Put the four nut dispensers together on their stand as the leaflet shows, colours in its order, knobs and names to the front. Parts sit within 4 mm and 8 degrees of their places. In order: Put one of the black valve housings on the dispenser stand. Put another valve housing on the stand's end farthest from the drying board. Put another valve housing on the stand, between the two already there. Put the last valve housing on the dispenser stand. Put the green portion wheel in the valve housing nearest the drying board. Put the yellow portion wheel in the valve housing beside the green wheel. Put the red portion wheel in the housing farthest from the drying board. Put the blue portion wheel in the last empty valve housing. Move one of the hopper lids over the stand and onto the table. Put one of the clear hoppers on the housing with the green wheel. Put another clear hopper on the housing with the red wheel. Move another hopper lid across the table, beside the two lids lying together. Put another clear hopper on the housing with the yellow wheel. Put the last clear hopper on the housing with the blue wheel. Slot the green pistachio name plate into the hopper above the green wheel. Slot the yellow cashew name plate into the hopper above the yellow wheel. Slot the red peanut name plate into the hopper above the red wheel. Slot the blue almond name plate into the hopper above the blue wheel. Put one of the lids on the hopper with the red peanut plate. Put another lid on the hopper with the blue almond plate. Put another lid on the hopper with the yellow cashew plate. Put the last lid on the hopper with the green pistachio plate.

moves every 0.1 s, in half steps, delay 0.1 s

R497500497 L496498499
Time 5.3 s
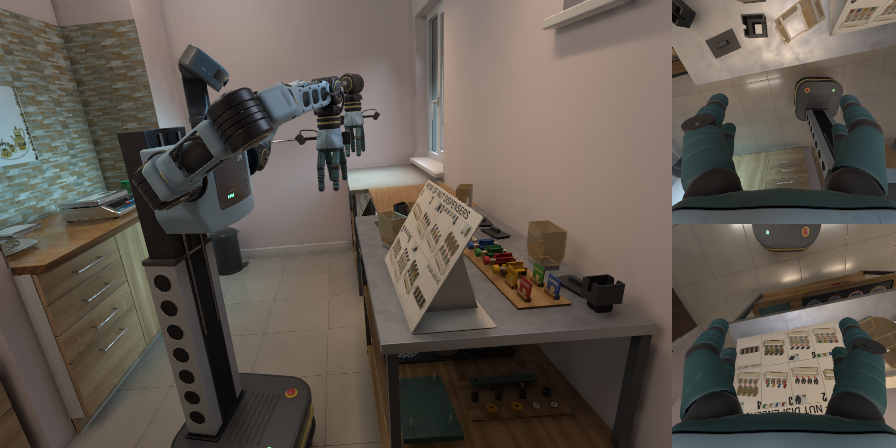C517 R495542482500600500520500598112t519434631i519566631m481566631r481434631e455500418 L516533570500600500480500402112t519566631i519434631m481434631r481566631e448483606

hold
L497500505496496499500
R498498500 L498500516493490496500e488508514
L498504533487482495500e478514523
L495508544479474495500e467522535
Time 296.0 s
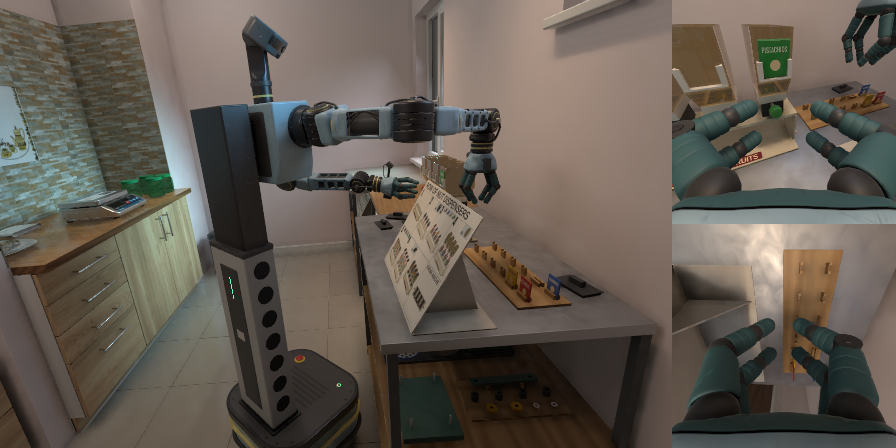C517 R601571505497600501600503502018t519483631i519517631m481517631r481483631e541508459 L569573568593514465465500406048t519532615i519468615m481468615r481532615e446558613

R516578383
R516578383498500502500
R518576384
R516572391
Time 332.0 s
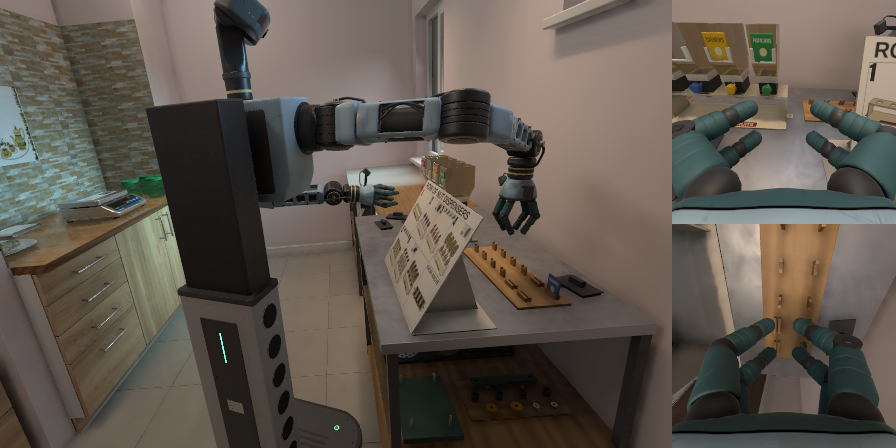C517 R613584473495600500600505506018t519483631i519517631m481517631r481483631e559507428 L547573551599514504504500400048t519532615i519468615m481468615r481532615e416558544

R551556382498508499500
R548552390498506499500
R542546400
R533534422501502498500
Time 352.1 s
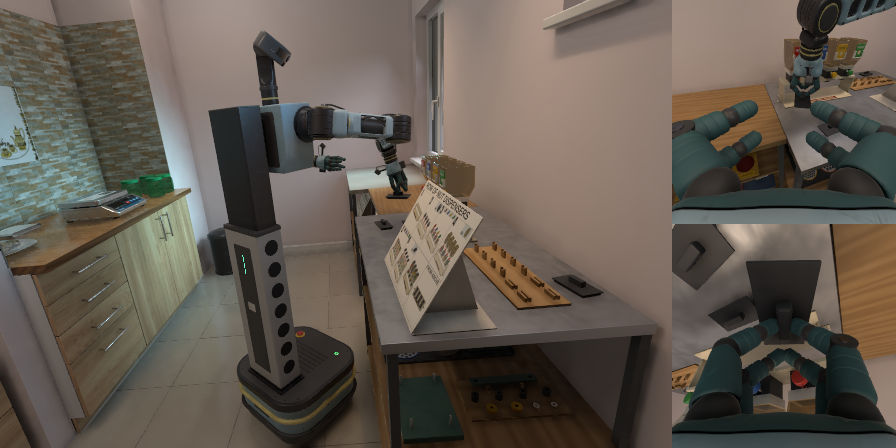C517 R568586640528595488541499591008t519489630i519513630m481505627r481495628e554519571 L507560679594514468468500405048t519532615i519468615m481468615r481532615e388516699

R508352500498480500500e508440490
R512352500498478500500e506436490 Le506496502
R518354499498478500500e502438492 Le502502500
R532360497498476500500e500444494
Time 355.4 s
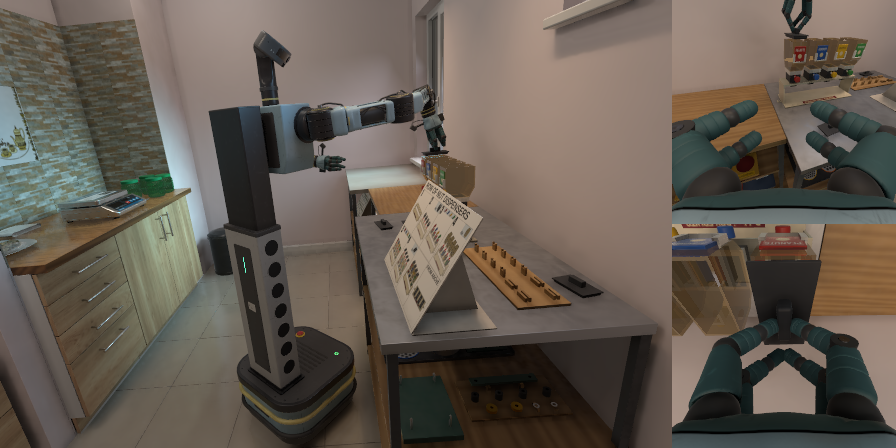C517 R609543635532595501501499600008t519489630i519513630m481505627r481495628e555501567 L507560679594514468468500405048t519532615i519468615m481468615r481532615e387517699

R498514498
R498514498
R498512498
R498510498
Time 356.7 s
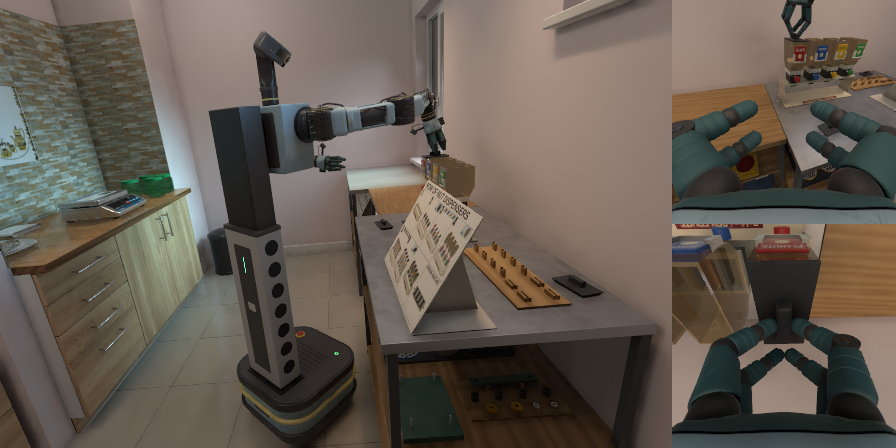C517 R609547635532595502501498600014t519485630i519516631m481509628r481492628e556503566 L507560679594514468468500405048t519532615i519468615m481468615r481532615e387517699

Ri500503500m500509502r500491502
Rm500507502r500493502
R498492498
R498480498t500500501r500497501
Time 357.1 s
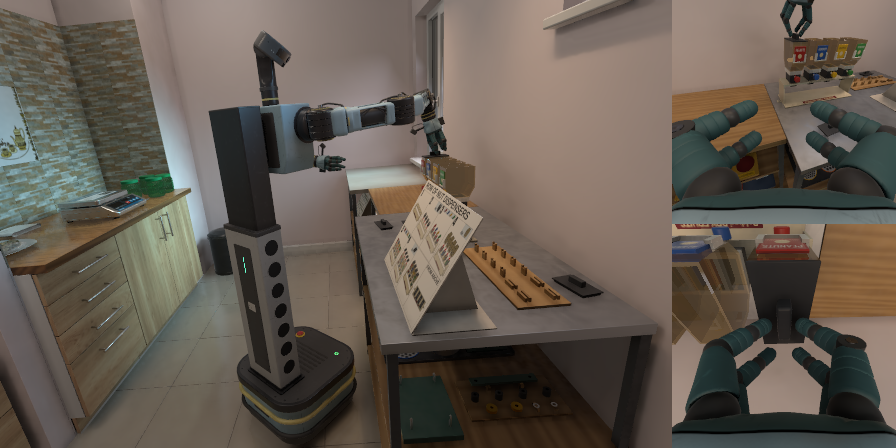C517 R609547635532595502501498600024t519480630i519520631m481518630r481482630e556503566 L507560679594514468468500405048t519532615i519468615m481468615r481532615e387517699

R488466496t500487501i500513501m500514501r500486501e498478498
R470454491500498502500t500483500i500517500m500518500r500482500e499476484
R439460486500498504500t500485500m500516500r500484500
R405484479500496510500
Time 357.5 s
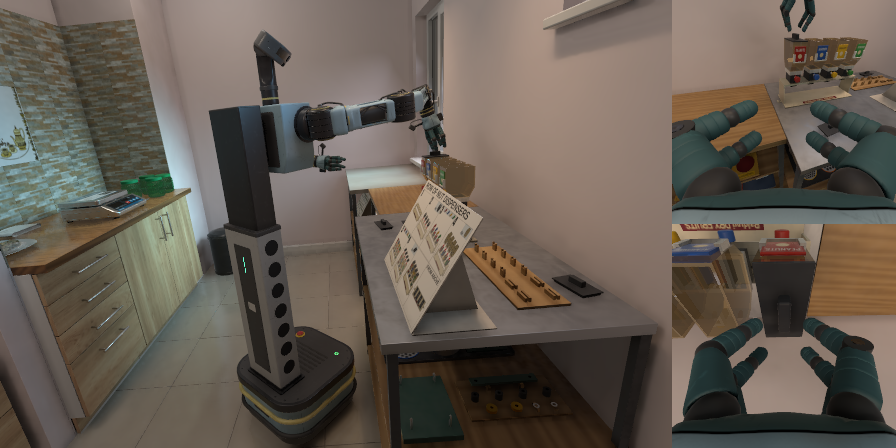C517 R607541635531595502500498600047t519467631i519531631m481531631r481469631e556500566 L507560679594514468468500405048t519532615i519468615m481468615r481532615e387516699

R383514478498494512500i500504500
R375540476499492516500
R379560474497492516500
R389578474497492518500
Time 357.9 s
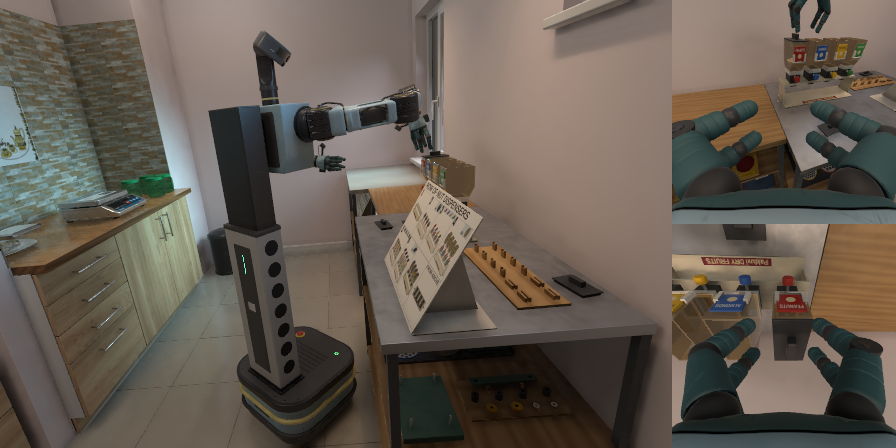C517 R589544632526597503497497600057t519463631i519537631m481536631r481463631e557501557 L507560679594514468468500405048t519532615i519468615m481468615r481532615e387517699

R399592471497492518500
R409604471497492520500e501534468
R417612471497492520500e499536472
R425618471499494518500e497538476
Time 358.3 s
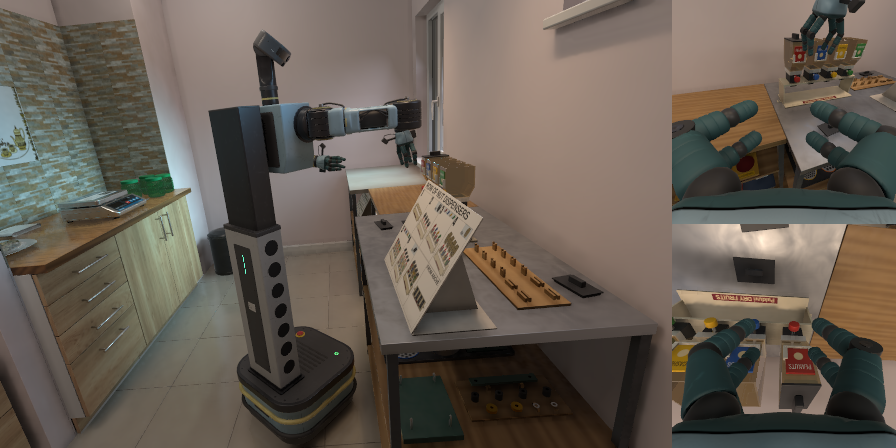C517 R572559628517599503493499600058t519463631i519537631m481536631r481463631e557506550 L507560679594514468468500405048t519532615i519468615m481468615r481532615e387516699

R431620470499494516500e497538480
R435622470499494516500
R437622470498494514500
R437620470498494514500
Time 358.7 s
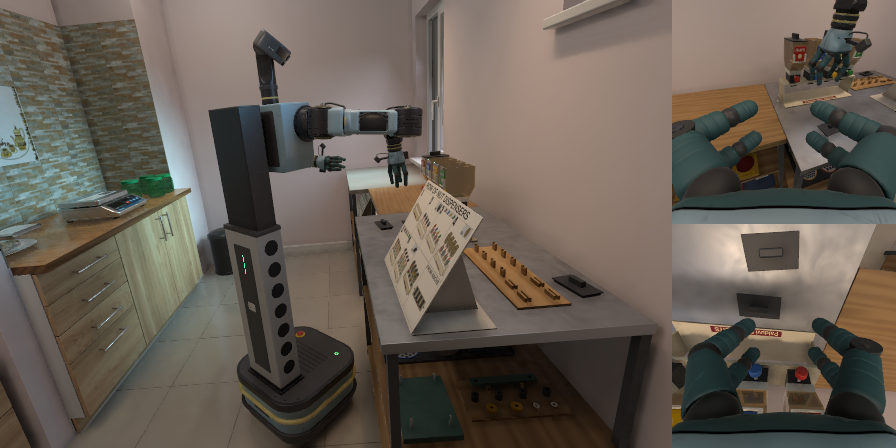C517 R561579623508600502489499599058t519463631i519537631m481536631r481463631e557512546 L507561679594514468468500405048t519532615i519468615m481468615r481532615e388516699

R439616472498494512500
R443610472498496510500
R451592476
R463568481500498504500
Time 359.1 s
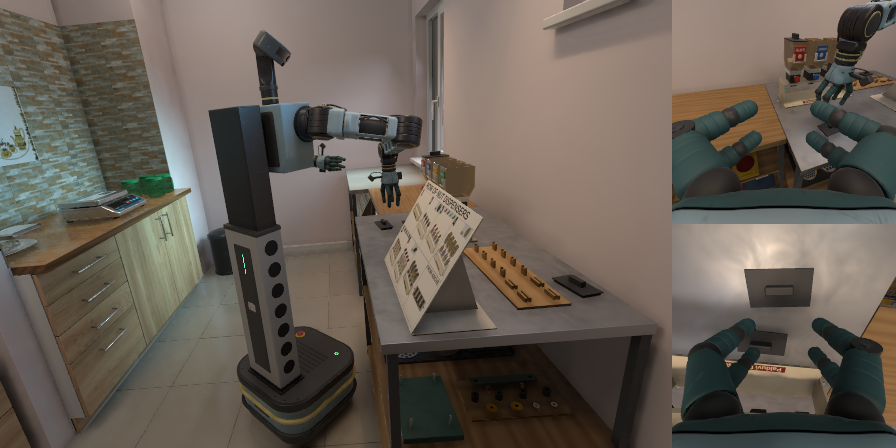C517 R551598619502600500486500599058t519463631i519537631m481536631r481463631e556520545 L507560679594514468468500405048t519532615i519468615m481468615r481532615e387516699

R478542489
R488520494
hold
hold
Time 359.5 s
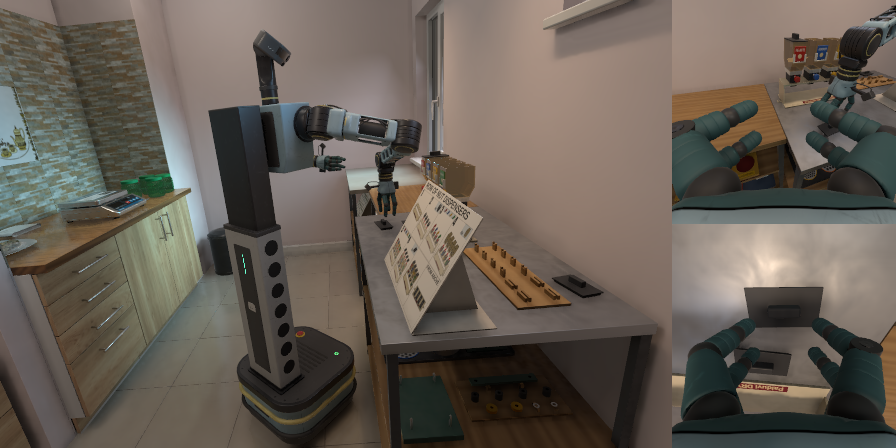C517 R548605617500600500486500599058t519463631i519537631m481536631r481463631e555523545 L507560679594514468468500405048t519532615i519468615m481468615r481532615e387516699

hold
R500508500
R500520500
R500536500
R500544498t500506500i500494500m500494500r500506500e499510518
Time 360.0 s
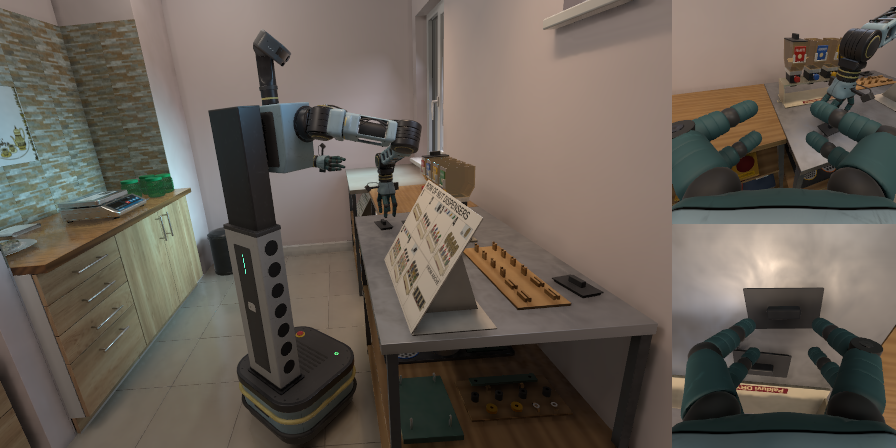C517 R548607617500600501486500599058t519463631i519537631m481536631r481463631e555524546 L507560679594514468468500405048t519532615i519468615m481468615r481532615e387516699

R500544498t500512500i500488500m500488500r500512500e499510516
R500534498t500512500i500488500m500488500r500512500e498510514
R498520498t500505500i500495500m500496500r500504500
Rt500505499i500491498m500492499r500508499
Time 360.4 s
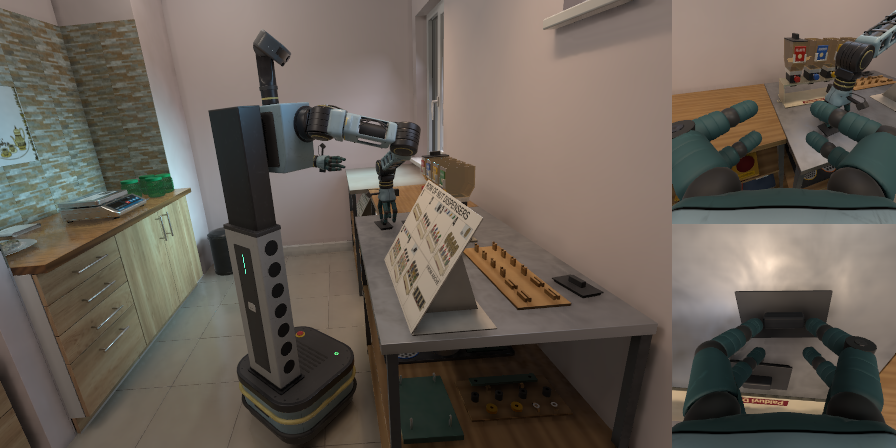C517 R548614617500600500486500599041t519472631i519529631m481528631r481472631e555526548 L507560679594514469468500405048t519532615i519468615m481468615r481532615e387516699

Rt500512496i500480494m500483495r500517495
Rt500518493i500471489m500474490r500526490
Rt500517494
Rt500520494i500469489m500485494r500515494
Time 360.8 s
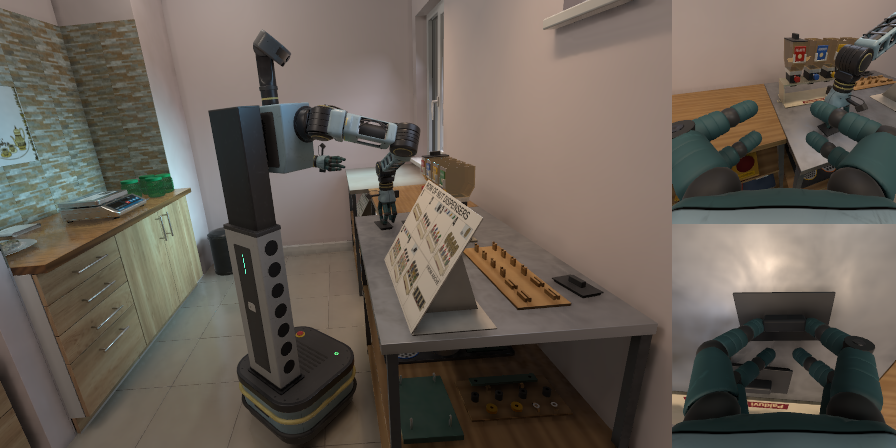C517 R548615617500600501486499599038t519473630i519528631m481513627r481487627e555526548 L507560679594514468468500405048t519532615i519468615m481468615r481532615e387517699

Rm500494498r500507498
Rr500506498
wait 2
R500486500t500519495i500471490m500495498r500505498
R500470498500502500500
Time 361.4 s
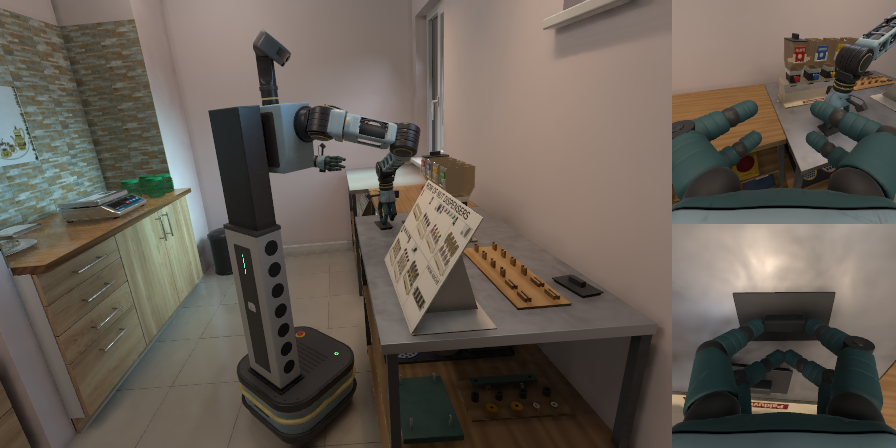C517 R548615617500600501486499599038t519474630i519528631m481506625r481494625e555526548 L507560679594514468468500405048t519532615i519468615m481468615r481532615e387517699

R510440496500512500500
R520412493500524500500t500517495i500472490m500496498r500503498
R528388491498536500500i500473491m500497499r500502499
R534376489498546500500t500516496i500474492m500498500
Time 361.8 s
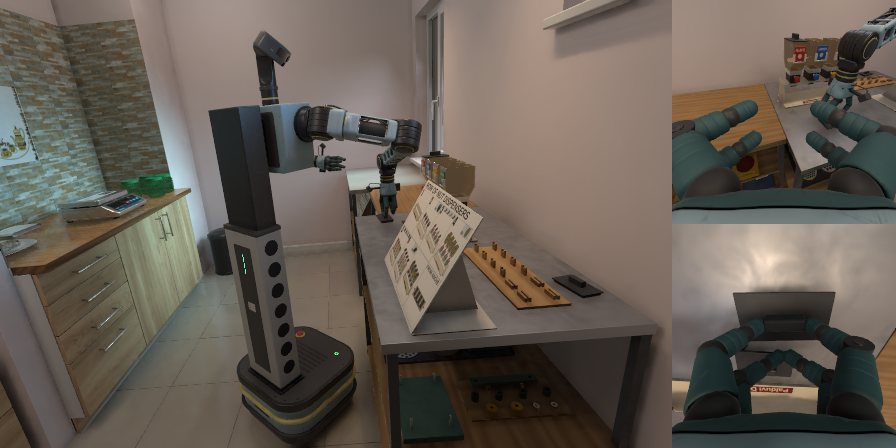C517 R550605617500600501493499600038t519474630i519528631m481506625r481494625e555523545 L507560679594514468468500405048t519532615i519468615m481468615r481532615e387517699

R536370487498554500500t500515496m500499500r500501500
R538370487500558500500i500475492
R538370487500562500500e501454480
R538372489498564500500
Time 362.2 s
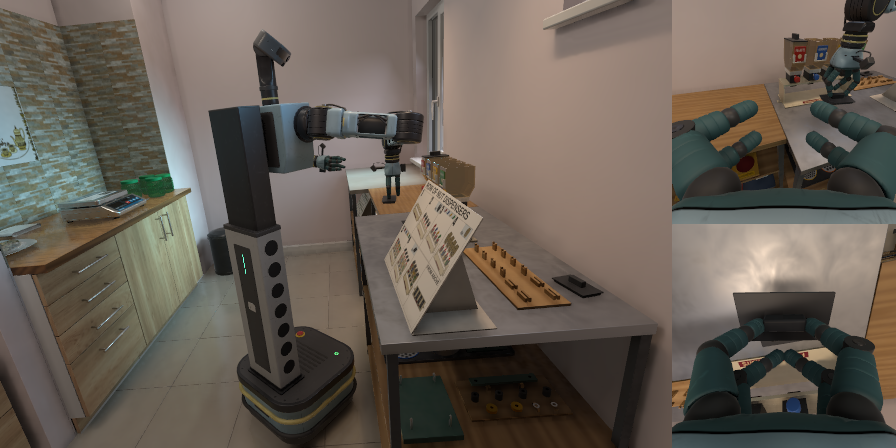C517 R556584615501600501523499597038t519474631i519528631m481507626r481493626e556516539 L507560679594514468468500405048t519532615i519468615m481468615r481532615e387517699

R536372489498566502500t500514497i500476493m500500499r500501500
R538374489498568502500
R542378489500568500500i500477493r500500499
R546384486498570500500m500500501
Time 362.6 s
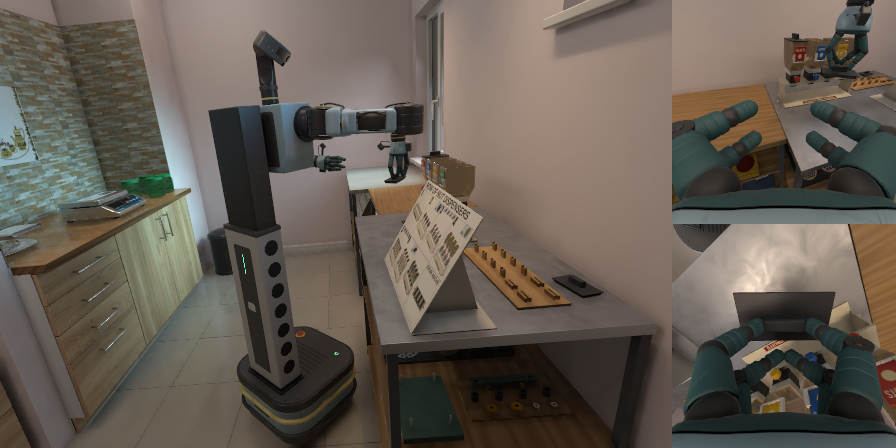C517 R562563613500600500557500582038t519474631i519528631m481507626r481493626e556510536 L507560679594514468468500405048t519532615i519468615m481468615r481532615e387516699

R554392486500572500500
R562402486498574500500
R576418487500576500500
R590436487498576500500i500478494r500499501
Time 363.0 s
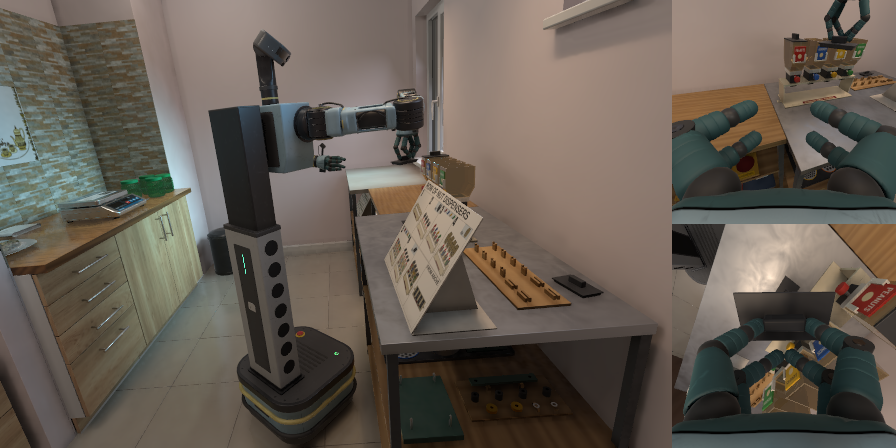C517 R572546611500600500585500553038t519474631i519528631m481508627r481492625e556505537 L507560679594514468468500405048t519532615i519468615m481468615r481532615e387516699

R606462484500574500500e505484530
R616486484500568498500t500513497m500501500e505486534
R618508484500556498500i500479494
R612520486500542496500t500512497r500499500
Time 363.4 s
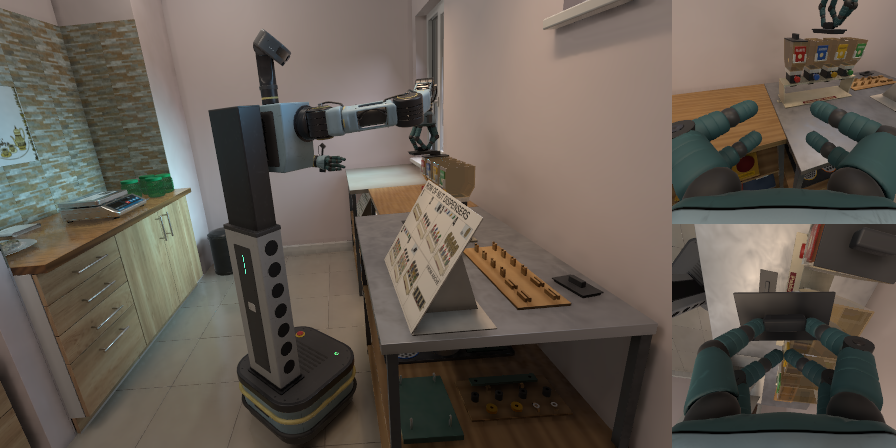C517 R589540609499600500599501514038t519474631i519528631m481508627r481492626e557503541 L507560679594514469468500405048t519532615i519468615m481468615r481532615e388516699

R590522487500526496500i500480494m500501500
R564520490
R536512495
Rt500513497i500477494m500499500r500501500
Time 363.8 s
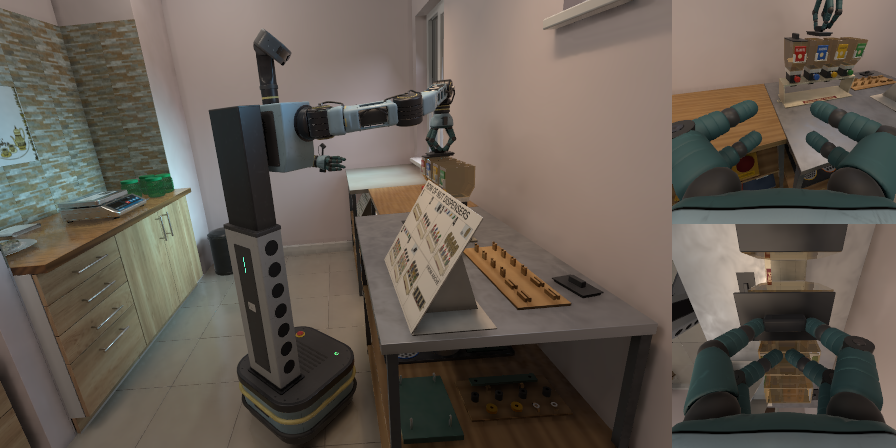C517 R604543607499600500600501499038t519474631i519528631m481509627r481491626e557502547 L507561679594514469468500405048t519532615i519468615m481468615r481532615e388516699

hold
Ri500477493m500498499r500502500
hold
Ri500478493m500500499r500499500
R496500498i500479494m500502501
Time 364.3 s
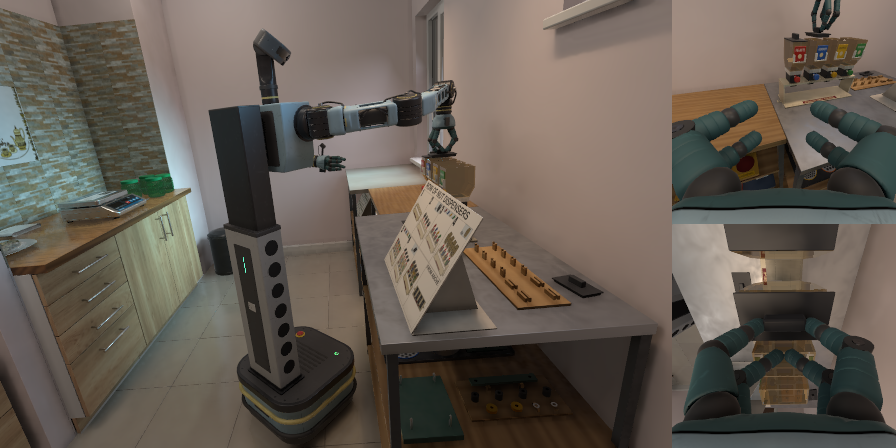C517 R605544607500600500600500499038t519474631i519528631m481508626r481492626e557503548 L507560679594514468468500405048t519532615i519468615m481468615r481532615e388516699

R496504498
R494508498498500498500
R496512498
R496514498
R496514498m500499499
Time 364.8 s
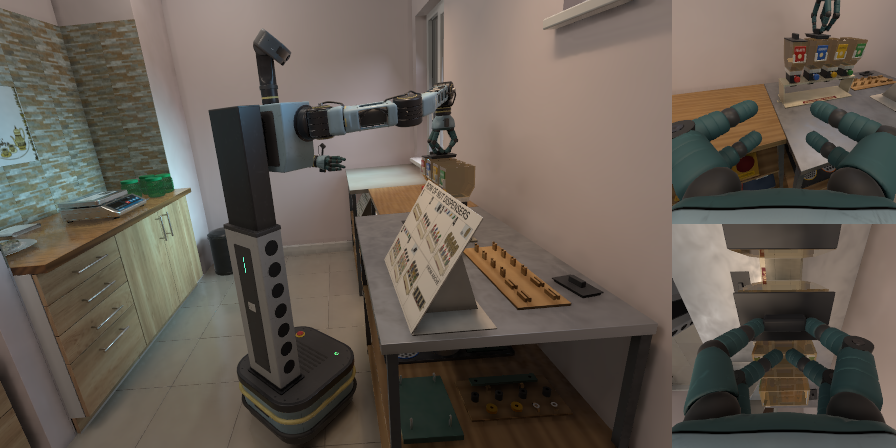C517 R605545607501600499600499499038t519474631i519528631m481509627r481491626e557503548 L507560679594514468468500405048t519532615i519468615m481468615r481532615e388516699

R496512498
R496512498
R498510498
hold
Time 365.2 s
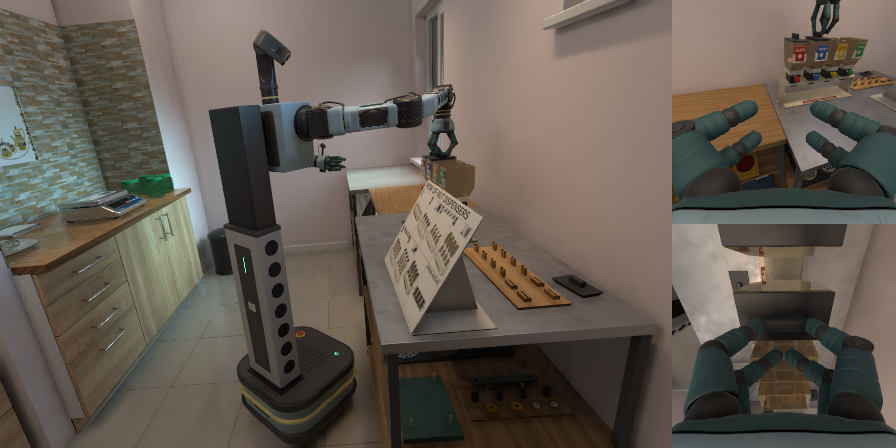C517 R604547607501600499600499499038t519474631i519528631m481508626r481491626e557504547 L507560679594514468468500405048t519532615i519468615m481468615r481532615e388516699

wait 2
R498498500t500507498i500489497
R498496500t500499500i500499500
Rt500498500i500502500m500502500r500498500
Rt500496500i500504500m500505501r500495501
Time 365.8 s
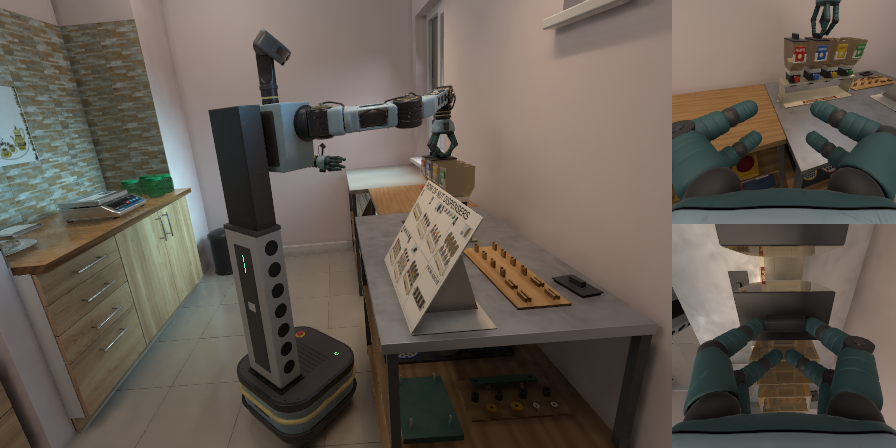C517 R605548607501600499600499499041t519472631i519529632m481508626r481491626e557504547 L507560679594514468468500405048t519532615i519468615m481468615r481532615e388516699

Rt500491500i500509500m500518503r500483503
Rt500491500m500520504r500481504
Rt500497500i500503500m500518504r500482504
Ri500499499m500512502r500488502
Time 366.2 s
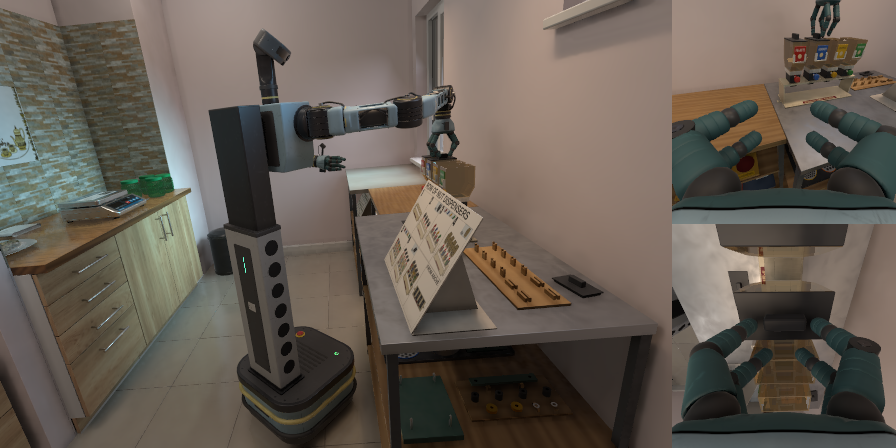C517 R604548607501600499600499499056t519464631i519536632m481524629r481476629e557504547 L507560679594514468468500405048t519532615i519468615m481468615r481532615e388516699

R496492498m500507501
R496480498
R496460498t500511500i500489500m500496500r500505500
R492438498t500512500i500489500r500505500
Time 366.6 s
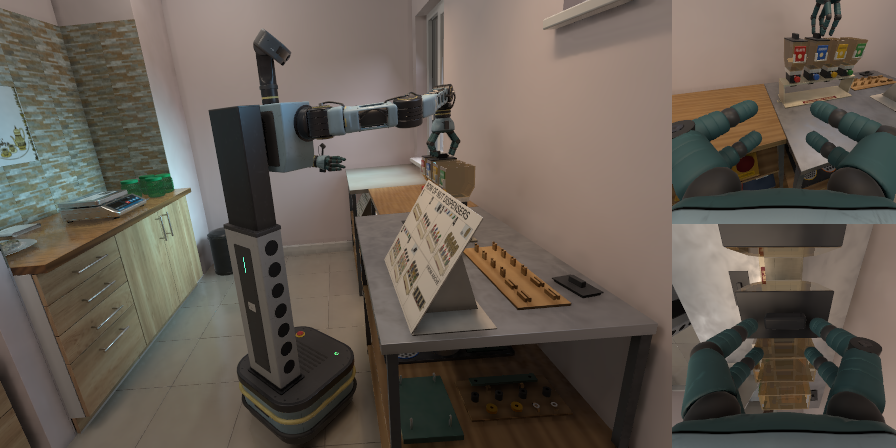C517 R604546607501600499600499499052t519466631i519534631m481532631r481468631e557504547 L507560679594514468468500405048t519532615i519468615m481468615r481532615e388516699

R468438497t500505500i500490500
R430460494t500504500m500495500r500505500
R396492492m500496500r500505500e492500440
R378522490m500496500
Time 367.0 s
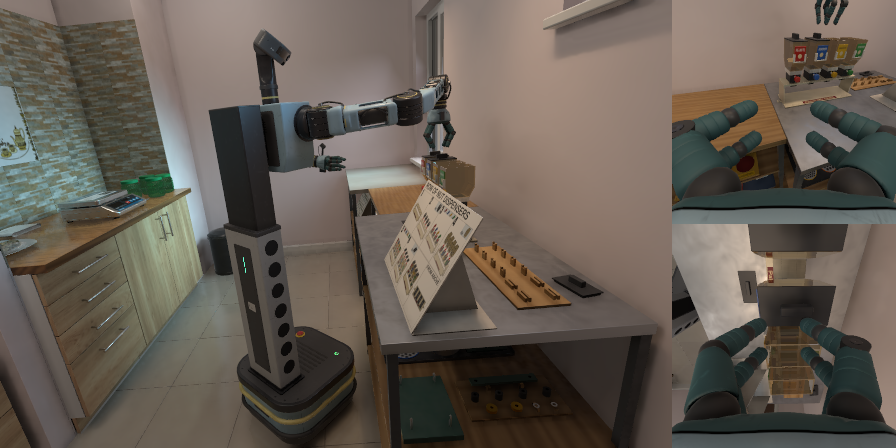C517 R598538607501600499600499499033t519475631i519524631m481527631r481473631e557502546 L507561679594514468468500405048t519532615i519468615m481468615r481532615e388516699

R376548492500500502500t500505499i500493499m500494499r500506499
R382570494t500501500i500499500m500498500r500501500
R396590496t500499500
R412606495
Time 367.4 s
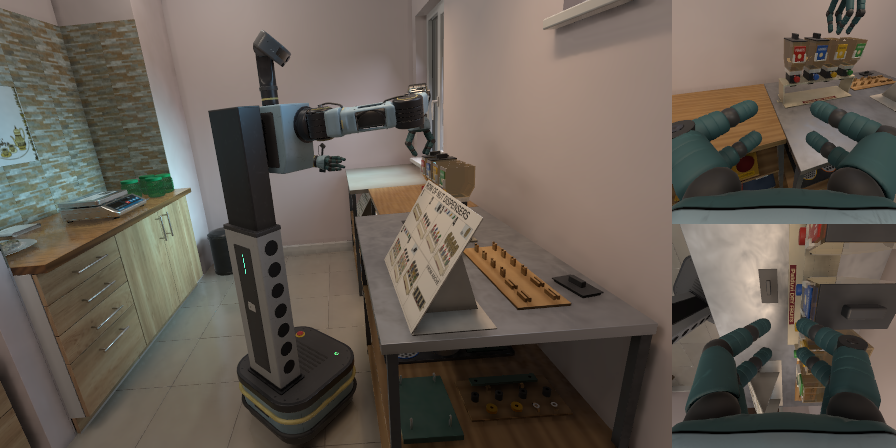C517 R579546606503600499600497500026t519479631i519521631m481522630r481478630e555504535 L507560679594514468468500405048t519532615i519468615m481468615r481532615e387517699

R432618494502500504500t500499500
R448626496502500504500
R462632495
R476634497i500501500
